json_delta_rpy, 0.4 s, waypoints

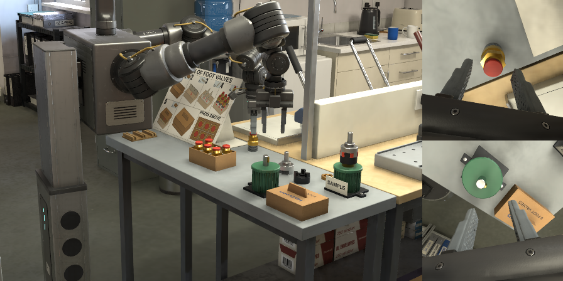R 480 -300 212, 0 0 -100, 87 -49 0, 45. L 644 114 87, 0 0 -100, 46 89 0, 56. Base. Camera -532 -1959 754, 42 86 -29, 90 -43 1

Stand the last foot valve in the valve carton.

{"right": {"position": {"x": 0.1, "y": 0.2, "z": 0.0}}, "left": {"position": {"x": 0.3, "y": 0.1, "z": -15.0}}, "base": {"forward": -0.1, "left": 0.0, "turn_left": 0.0}}
